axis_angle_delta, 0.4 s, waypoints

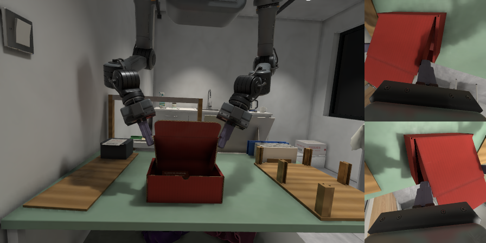R 264 -186 964, 27 40 -87, -16 91 37, 0. L 271 33 964, 24 -42 -87, 21 90 -38, 0. Base. Camera 833 -132 1100, -99 7 -12, 7 100 4

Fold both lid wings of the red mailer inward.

right position: 1.7 0.5 -2.5; rotation: 0.78 -0.38 -0.50 0.9
left position: 1.7 -0.4 -2.4; rotation: -0.77 -0.51 -0.38 0.7; gripper: 0.0
base: 0.0 0.0 0.0
